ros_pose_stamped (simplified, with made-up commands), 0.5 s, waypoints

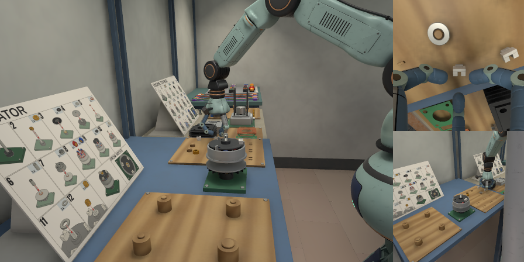R 555 -167 22, 0 0 -100, 83 -56 0, 33, tips 0 -25 133, 21 12 132, -21 12 133. Base. Camera 97 789 342, 48 -83 -27, -87 -49 -4
pose: {position: {x: 0.5551, y: -0.1665, z: 0.0223}, orientation: {x: -0.884, y: -0.467, z: -0.001, w: 0.000}}
gripper: {position: 0.0331}
thumb: {thumb_x: 0.0000, thumb_y: -0.0247, thumb_z: 0.1328}
index: {index_x: 0.0213, index_y: 0.0119, index_z: 0.1322}
middle: {middle_x: -0.0211, middle_y: 0.0124, middle_z: 0.1325}
base: {forward: 0.0000, left: 0.0000, turn_left: 0.000}

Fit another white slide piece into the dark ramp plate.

pose: {position: {x: 0.5570, y: -0.1656, z: 0.0046}, orientation: {x: -0.884, y: -0.467, z: -0.002, w: -0.001}}
gripper: {position: 0.0327}
thumb: {thumb_x: 0.0000, thumb_y: -0.0254, thumb_z: 0.1330}
index: {index_x: 0.0212, index_y: 0.0120, index_z: 0.1323}
middle: {middle_x: -0.0212, middle_y: 0.0125, middle_z: 0.1325}
